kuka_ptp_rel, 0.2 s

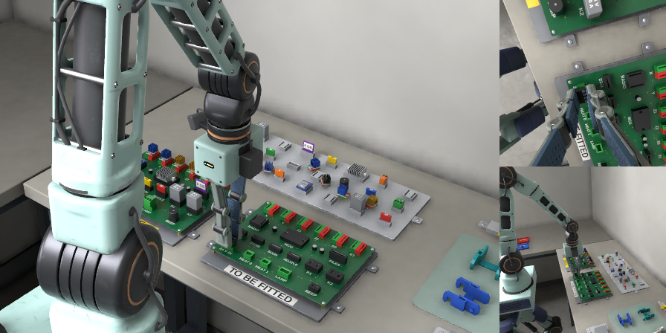R joints -18 5 -5 137 0 38 100, 333 68 44, 1 0 -100, 100 5 1, 14. Torso joints 313. Base. Camera -336 -493 749, 66 51 -55, 63 -78 3

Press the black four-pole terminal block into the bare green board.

PTP_REL {A1 0.02, A2 0.13, A3 -0.03, A4 0.11, A5 -0.06, A6 -0.34, A7 0.00}
GRIP(7.6)
